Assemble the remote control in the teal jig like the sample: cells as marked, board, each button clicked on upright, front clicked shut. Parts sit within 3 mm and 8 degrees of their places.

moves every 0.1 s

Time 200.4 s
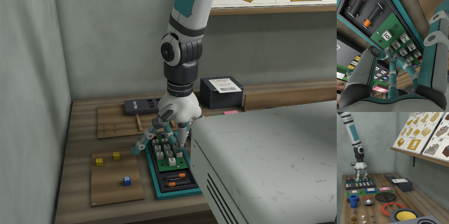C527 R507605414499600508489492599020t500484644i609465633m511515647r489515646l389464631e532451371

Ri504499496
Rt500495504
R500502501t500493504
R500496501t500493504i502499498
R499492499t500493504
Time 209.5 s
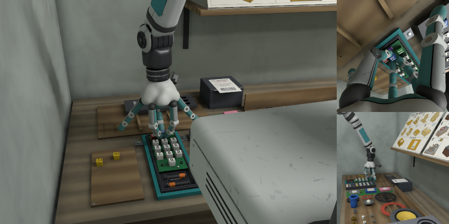C527 R497606430506600494520493402014t500485647i604466637m508512647r491512646l392465634e527464380

R501502499
R501502499
R501502499m500496498r499498499
hold
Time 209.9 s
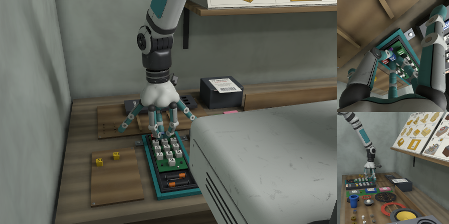C527 R497607430506600493520492402014t500485647i604466637m508512647r491513646l392465634e527464381

R502501499
hold
hold
hold
R502497499
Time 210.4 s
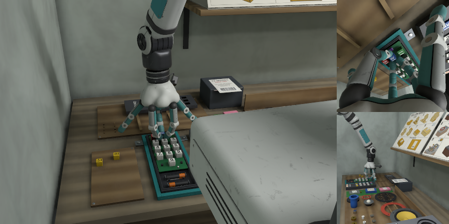C527 R497607430506600494521492402014t500485646i604466637m509512647r491513646l392465634e527464381

R501494499
R501494499
hold
hold
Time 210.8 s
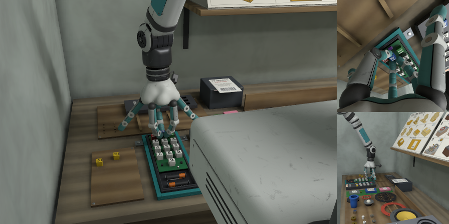C527 R497605430506600493520492402015t500485647i604466637m509512647r491512646l392465634e528463380

hold
Rm499497499r501498500
hold
hold
R501500499501501501500
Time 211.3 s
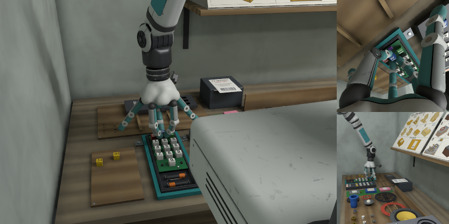C527 R497605430506600493520492402015t500485647i604466637m509512647r491513647l392465634e528463380

R502502499502502501500
R502502499
R501502499501501500500
R501502499
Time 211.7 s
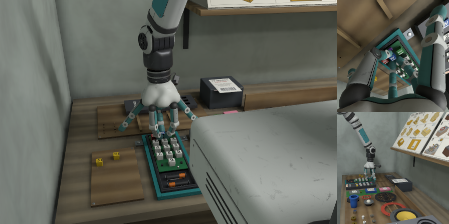C527 R497607430505600495518494402015t500485647i604466637m509512647r491513647l392465634e528463380

R501501499
R501501499
hold
hold
